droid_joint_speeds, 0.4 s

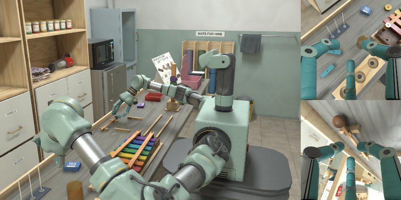R joints 81 54 -65 55 -105 84 26, 671 -441 61, 50 38 -78, -60 80 0, 27, tips 0 -22 147, 19 11 146, -19 11 146. L joints 129 82 -94 99 -88 93 -109, 458 401 271, 53 -52 -67, -37 -85 37, 46, tips 0 31 146, 27 -16 146, -26 -15 147. Torso joints 252. Base. Camera -51 1041 665, 31 -90 -30, -95 -32 -1

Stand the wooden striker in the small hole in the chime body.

[-0.10, -0.08, 0.03, 0.01, 0.00, -0.14, 0.10, 0.81, 0.000, 0.000, 0.000, 0.000, 0.000, 0.000, 0.000, 0.000, 0.000, 0.00, 0.00, 0.00, 0.00, 0.00, 0.00, 0.00, 0.68, 0.000, 0.000, 0.000, 0.000, 0.000, 0.000, 0.000, 0.000, 0.000, 0.000, 0.000, 0.000, 0.000]
